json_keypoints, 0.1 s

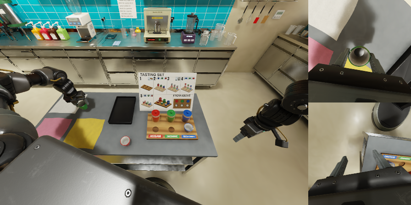R 485 -310 193, 0 0 -100, -63 77 0, 76. L 428 706 94, 12 8 -99, 60 -80 1, 59. Base. Head 20 49. Camera 124 27 705, 62 23 -75, 34 -94 0
{"right": {"points": [484.6, -310.3, 312.6, 515.3, -347.2, 192.5, 454.1, -272.7, 192.7]}, "left": {"points": [413.3, 696.6, 212.7, 451.6, 674.6, 94.3, 404.4, 738.1, 93.7]}, "base": [0.0, 0.0, 0.000], "head": [0.349, 0.851]}

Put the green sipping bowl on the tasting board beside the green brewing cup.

{"right": {"points": [484.5, -310.4, 312.7, 515.3, -347.3, 192.6, 454.1, -272.8, 192.8]}, "left": {"points": [410.6, 651.5, 215.6, 445.4, 627.4, 97.0, 404.7, 692.1, 96.5]}}
